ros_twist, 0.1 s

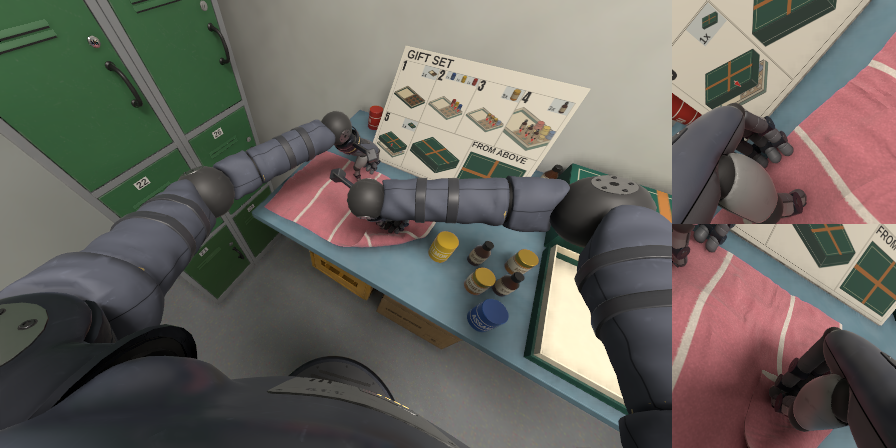R 513 -11 15, 1 0 -100, 83 -56 0, 0, tips 13 43 123, 20 50 125, 4 48 125, -12 47 122, -28 49 109. L 688 69 15, 0 0 -100, -82 57 0, 36, tips 15 -21 125, 21 -72 125, 4 -72 125, -12 -73 122, -28 -75 109. Base. Head 14 55. Camera 118 18 549, 56 14 -82, 24 -97 0

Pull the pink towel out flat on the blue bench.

right_twist: {linear: {x: -0.116, y: -0.057, z: -0.003}, angular: {x: 0.00, y: 0.00, z: 0.00}}
right_gripper: {position: 0.000}
right_thumb: {thumb_x: 0.000, thumb_y: 0.000, thumb_z: 0.000}
right_index: {index_x: 0.000, index_y: 0.000, index_z: 0.000}
right_middle: {middle_x: 0.000, middle_y: 0.000, middle_z: 0.000}
right_ring: {ring_x: 0.000, ring_y: 0.000, ring_z: 0.000}
right_little: {little_x: 0.000, little_y: 0.000, little_z: 0.000}
left_twist: {linear: {x: 0.000, y: 0.000, z: 0.000}, angular: {x: 0.00, y: 0.00, z: 0.00}}
left_gripper: {position: 0.037}
left_thumb: {thumb_x: 0.000, thumb_y: 0.000, thumb_z: 0.000}
left_index: {index_x: 0.000, index_y: 0.000, index_z: 0.000}
left_middle: {middle_x: 0.000, middle_y: 0.000, middle_z: 0.000}
left_ring: {ring_x: 0.000, ring_y: 0.000, ring_z: 0.000}
left_little: {little_x: 0.000, little_y: 0.000, little_z: 0.000}
cmd_vel: {linear: {x: 0.000, y: 0.000}, angular: {z: 0.00}}
head: {pan: 0.00, tilt: 0.00}
